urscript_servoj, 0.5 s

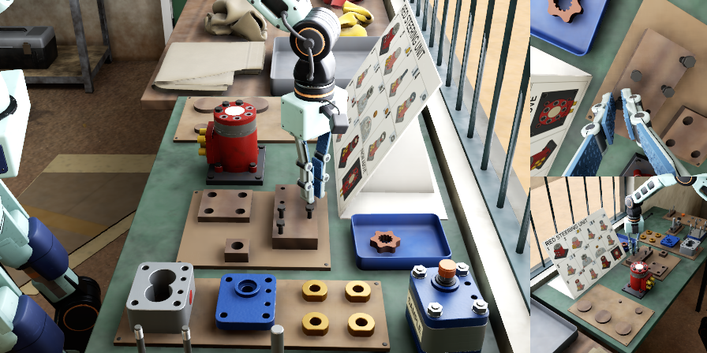R joints 4 51 -19 83 21 49 33, 584 -156 886, 0 1 -100, -89 -46 -1, 12. Torso joints 400. Base. Camera 314 -1095 1527, 16 83 -53, 98 -21 -2
servoj([0.0653, 0.8975, -0.3291, 1.4573, 0.3583, 0.8466, 0.5729])
rq_move(233)
set_torso([0.400])
set_base([0.000, 0.000, 0.0000])

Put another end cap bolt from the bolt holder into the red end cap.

servoj([0.0486, 0.8193, -0.3487, 1.4648, 0.3332, 0.9146, 0.5861])
rq_move(241)
